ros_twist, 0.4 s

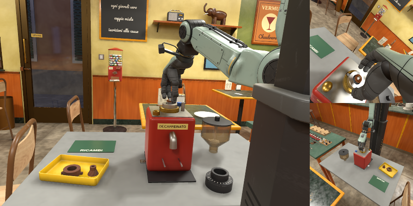R 469 247 278, 0 0 -100, 93 36 0, 63, tips 19 15 149, 31 96 150, 8 97 150, -13 48 79. Camera -325 216 418, 97 11 -21, 12 -99 5

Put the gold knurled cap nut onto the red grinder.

twist: {linear: {x: -0.054, y: 0.031, z: 0.046}, angular: {x: 0.00, y: 0.01, z: 0.87}}
gripper: {position: 0.034}
thumb: {thumb_x: 0.000, thumb_y: 0.033, thumb_z: 0.000}
index: {index_x: 0.000, index_y: -0.026, index_z: 0.000}
middle: {middle_x: 0.000, middle_y: -0.026, middle_z: 0.000}
ring: {ring_x: 0.000, ring_y: 0.000, ring_z: 0.000}
